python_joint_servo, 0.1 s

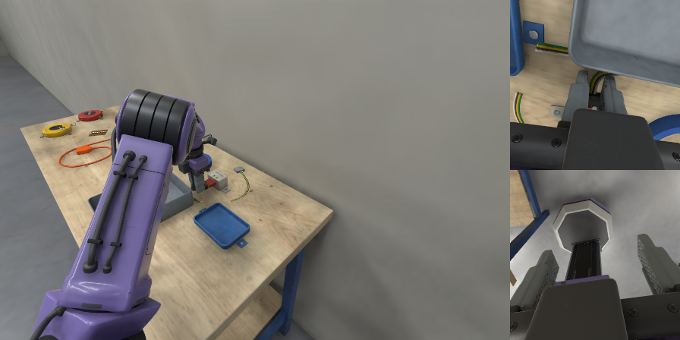R joints 151 41 69 99 89 132 -172, 389 -162 303, 0 0 -100, 0 -100 0, 94. L joints 136 18 -41 76 38 -73 145, 471 584 39, -1 0 -100, 9 100 0, 18. Torso joints 637. Base. Head 39 34. Camera 115 55 522, 64 52 -56, 63 -78 0
right.servo_j([2.628, 0.708, 1.210, 1.721, 1.546, 2.306, -3.011])
right.gripper.move(0.094)
left.servo_j([2.376, 0.314, -0.707, 1.318, 0.665, -1.272, 2.535])
left.gripper.move(0.018)
torso.move(0.637)
base.move(0.000, 0.000, 0.000)
head.move(0.680, 0.602)

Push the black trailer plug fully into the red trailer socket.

left.servo_j([2.333, 0.323, -0.679, 1.246, 0.682, -1.294, 2.574])
left.gripper.move(0.017)
base.move(0.000, 0.000, 0.001)
head.move(0.678, 0.600)
